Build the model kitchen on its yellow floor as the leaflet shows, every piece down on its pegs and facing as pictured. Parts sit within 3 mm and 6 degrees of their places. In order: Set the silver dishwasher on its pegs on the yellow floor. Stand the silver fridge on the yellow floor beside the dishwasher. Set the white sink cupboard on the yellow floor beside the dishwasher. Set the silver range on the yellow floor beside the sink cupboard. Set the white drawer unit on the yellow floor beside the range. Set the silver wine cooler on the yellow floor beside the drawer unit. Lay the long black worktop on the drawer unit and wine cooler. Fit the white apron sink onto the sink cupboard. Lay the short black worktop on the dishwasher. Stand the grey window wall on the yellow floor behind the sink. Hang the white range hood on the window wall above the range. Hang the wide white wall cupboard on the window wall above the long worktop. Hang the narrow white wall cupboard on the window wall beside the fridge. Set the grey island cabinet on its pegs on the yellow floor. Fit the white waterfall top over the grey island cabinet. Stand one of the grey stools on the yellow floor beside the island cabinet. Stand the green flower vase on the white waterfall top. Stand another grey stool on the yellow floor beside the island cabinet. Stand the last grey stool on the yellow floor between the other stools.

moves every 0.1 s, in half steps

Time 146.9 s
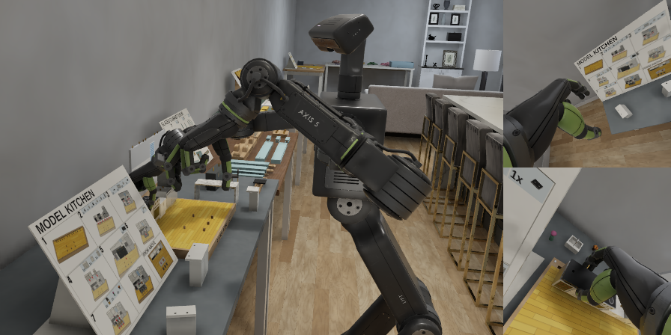C516 R424626584496600500401496517045t515516624i524576625m507576625r490543556l478542551e494575645 L480568466500600500600500502073t515497625i524409626m507409625r490460566l479461560e565560446

R503508502
R503506502
R503504502
R503504502
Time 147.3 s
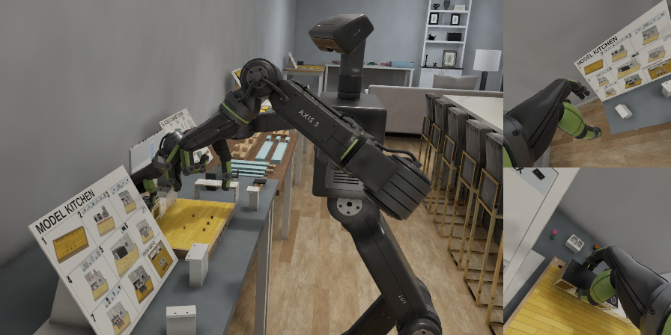C516 R424628584496600500401496517045t515516624i524576625m507577625r490543556l478542551e495576645 L480568466500600500600500502073t515497625i524409626m507409625r490460566l479461560e565560446

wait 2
Rt500508500i499496500m499495499
Rt500503500i500498500m500498500
Rt500499500i500501500m500501500
Rt500497500i500503500m500503500
Rt500495500i500505500m500505500
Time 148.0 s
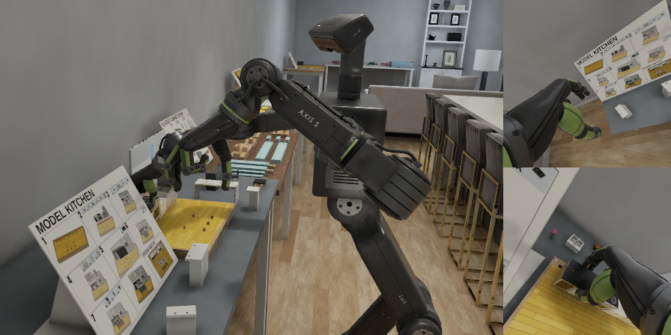C516 R424628584496600500401496517050t515514624i524579626m506579626r490543556l478542551e495576645 L480568466500600500600500502073t515497625i524409626m507409625r490460566l479461560e565560446

Rt500492500i500509500m500509500r500498504l500498504
R502496501t500495500i500506500m500507500r500499504l500499503
Rm500504500r500498507l501498506
Rl500500503
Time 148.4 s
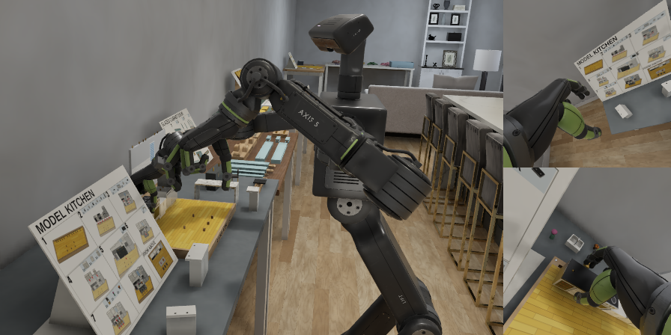C516 R424628584496600500401496517063t515508624i524586626m506586626r490541562l478540556e495576645 L480568466500600500600500502073t515497625i524409626m507409625r490460566l479461560e565560446

Rr500500504l500500503
Rr500500502l500500502
Rr500500502
Rr500500502
Rt500494500i500506500m500505500l501500501
R503494502r500500501
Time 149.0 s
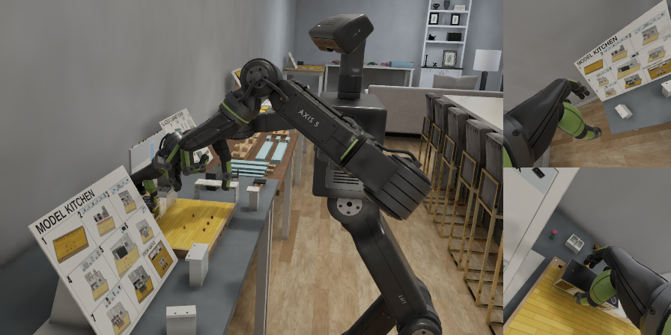C516 R424628584496600500401496517065t515507624i524587626m507587626r490541566l478540559e495576645 L480568466500600500600500502073t515497625i524409626m507409625r490460566l479461560e565560446

R503486502
R502472501l500499501
R501462498
R502456494
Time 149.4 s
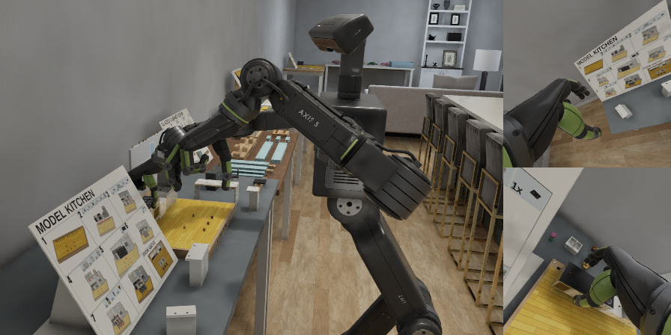C516 R424624584496600500401496517074t515502624i524591626m507591626r490540566l479539559e494574645 L480568466500600500600500502073t515497625i524409626m507409625r490460566l479461560e565560446

R503454492500502500500e493474485
R502464490e494474484
R501478491500502500500
R503490495
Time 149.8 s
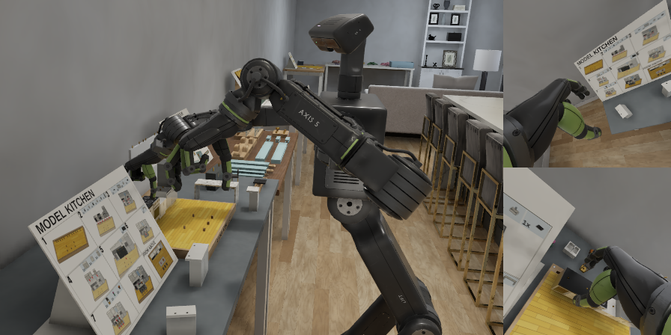C516 R424616581496600500402496518074t515502624i524591626m507591626r490540566l478539560e493569643 L480568466500600500600500502073t515497625i524409626m507409625r490460566l479461560e565560446

R503494500
hold
hold
hold
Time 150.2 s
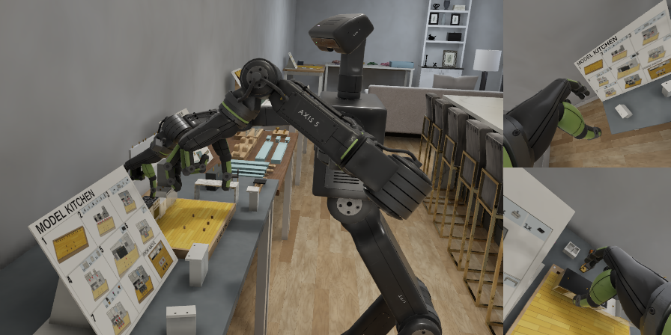C516 R424615581496600500402496518074t515502624i524591626m507591626r490540566l478539560e493569642 L480568466500600500600500502073t515497625i524409626m507409625r490460566l479461560e565560446

B507500500
B518500500
B530501500
R489506505500500497500 B540501499
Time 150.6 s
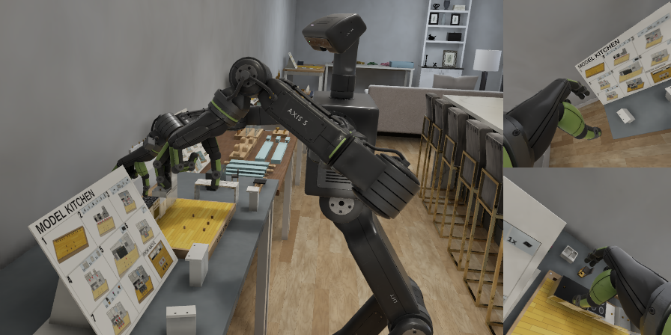C516 R416615582496600500402496518074t515502624i524591626m507591626r490540566l478539560e486569643 L472568467500600500600500502073t515497625i524409626m507409625r490460566l479461560e558560447

B548501499
B550500499
B550500499
B546501499
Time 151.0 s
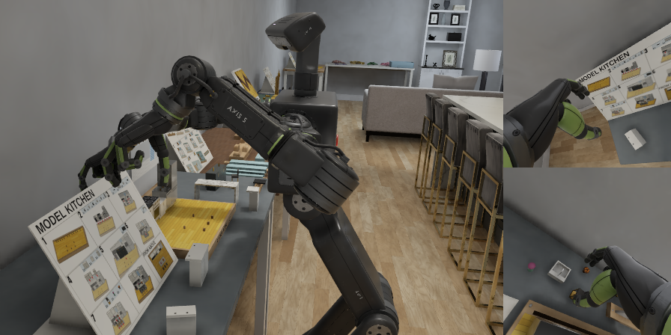C516 R395616586497600500402497518074t515502624i524591626m507591626r490540566l478539560e465569647 L451568470501600500600499502073t515497625i524409626m507409625r490460566l479461560e536560450

B538501499
B528500500
B517500500
hold
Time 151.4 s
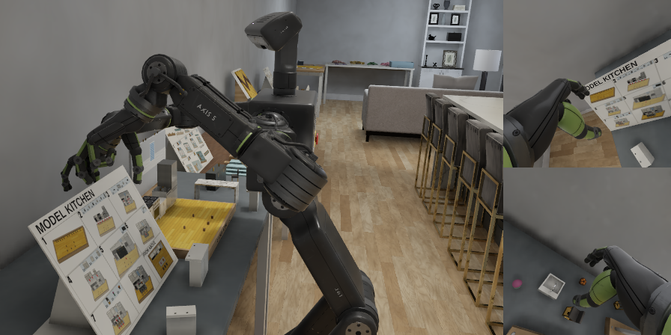C516 R382616588497600500402497518074t515502624i524591626m507591626r490540566l478539560e452568649 L437568472500600500600500501073t515497625i524409626m507409625r490460566l479461560e524560452

hold
hold
hold
hold
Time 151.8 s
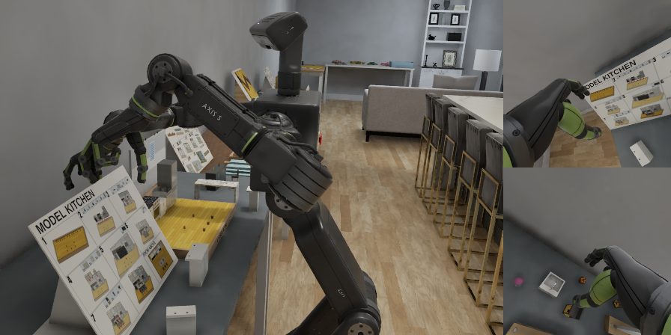C516 R384615588496600500402496518074t515502624i524591626m507591626r490540566l478539560e453569649 L440568472500600500600500502073t515497625i524409626m507409625r490460566l479461560e523560452

hold
hold
hold
hold
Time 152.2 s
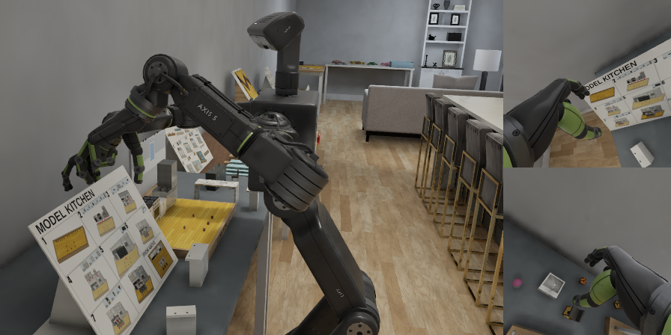C516 R382616588497600500402497518074t515502624i524591626m507591626r490540566l478539560e452569648 L438568472500600500600500501073t515497625i524409626m507409625r490460566l479461560e523560452

hold
R502498501 L500498503
hold
hold
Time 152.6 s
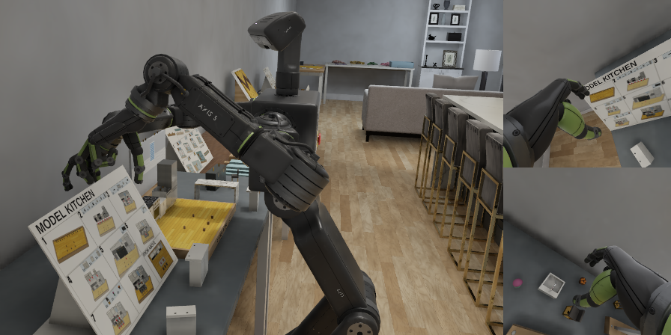C516 R382616588497600500402497518074t515502624i524591626m507591626r490540566l478539560e452569648 L438568472500600500600500501073t515497625i524409626m507409625r490460566l479461560e523560452

hold
R504508498
R504522491500502500500
R504542481500504497500
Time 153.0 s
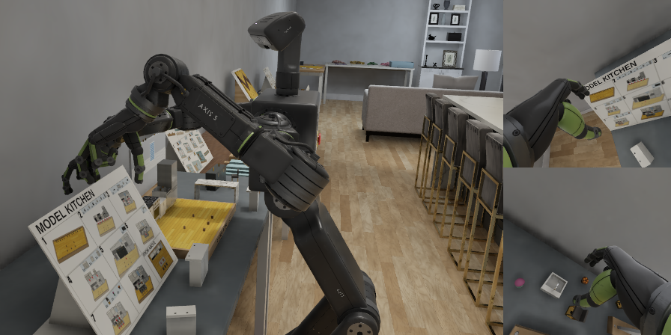C516 R383619586497600500402497520074t515502624i524591626m507591626r490540566l478539560e452570647 L438568472500600500600500501073t515497625i524409626m507409625r490460566l479461560e523560452

R502558472500506497500
R503568471500506497500
R504570473500506497500
R504554483
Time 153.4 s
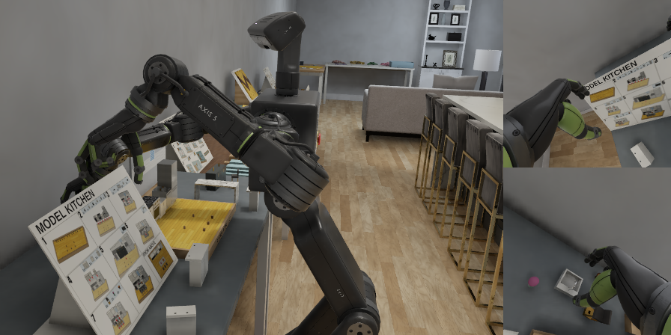C516 R383632580500600500403500523074t515502624i524591626m507591626r490540566l478539560e453578638 L438568472500600500600500501073t515497625i524409626m507409625r490460566l479461560e523560452

R504536491500502500500
R503518500
R504508501
hold
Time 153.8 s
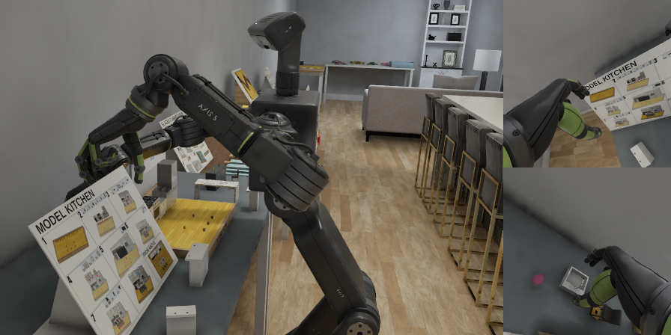C516 R383638579500600500403500524074t515502624i524591626m507591626r490540566l478539560e454581635 L438568472500600500600500501073t515497625i524409626m507409625r490460566l479461560e523560452

R502498501
hold
hold
R502502504t500506500i500496500m500495500e497496493
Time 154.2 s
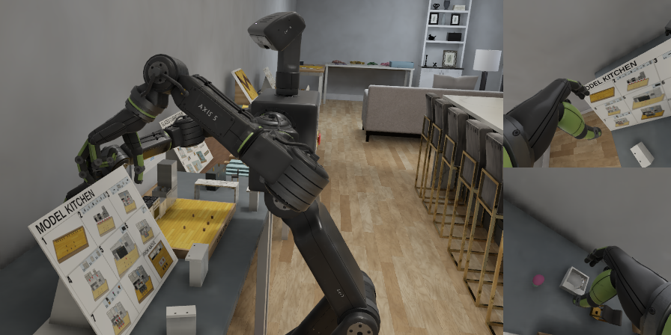C516 R383639579500600500403500524074t515502624i524591626m507591626r490540566l478539560e454581635 L438568472500600500600500501073t515497625i524409626m507409625r490460566l479461560e523560452

R500510503e500498493
R500520503498502499500t500506500m500495500
R500530503t500505500i500496500m500495500
R500534503t500505500m500495500
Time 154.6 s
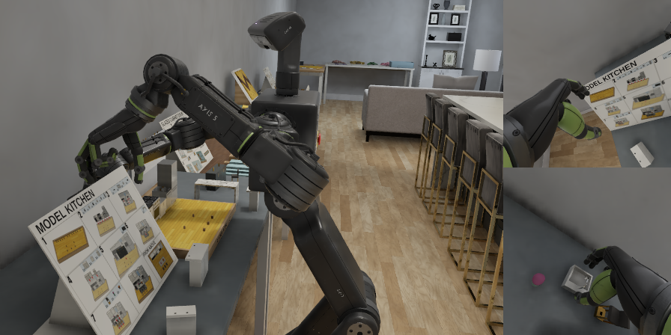C516 R383644579501600500403501525061t515509624i524586626m506584626r490540566l478539560e455582634 L438568472500600500600500501073t515497625i524409626m507409625r490460566l479461560e523560452

R502532501t500505500i500496500m500495500
R502524501t500504500i500496500m500495500
R503514502t500504500i500496500m500494500
R503506502t500499500i500495500m500494500
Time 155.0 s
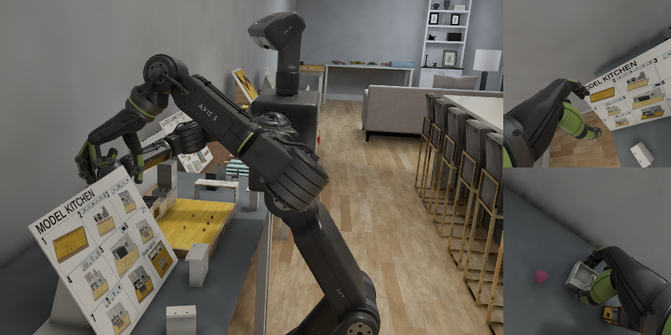C516 R383649579500600500403500525052t515513624i524581626m506579626r490540566l478539560e456585632 L438568472500600500600500501073t515497625i524409626m507409625r490460566l479461560e523560452

Ri500495500m500500499
Ri500495500
Ri500495500
Rt500505500i500498500m500497500
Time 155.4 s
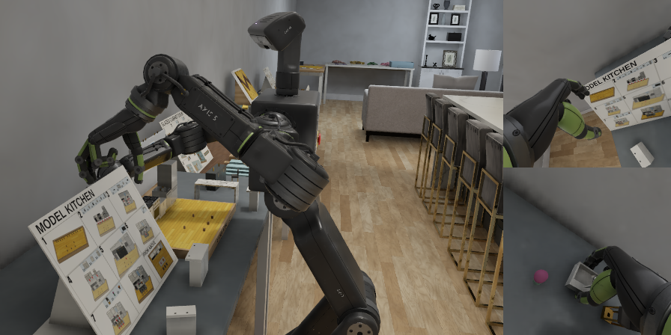C516 R383649579500600500403501525053t515510624i524577626m506579625r490540566l478539560e456585632 L438568472500600500600500501073t515497625i524409626m507409625r490460566l479461560e523560452

Rt501514499i499495499m500493499r500500498l501501498
Rt501523497i499491498m500489498r500500497
Rt501523497i499489498l501501497
Rt501523496i499488498m499489497r500500497
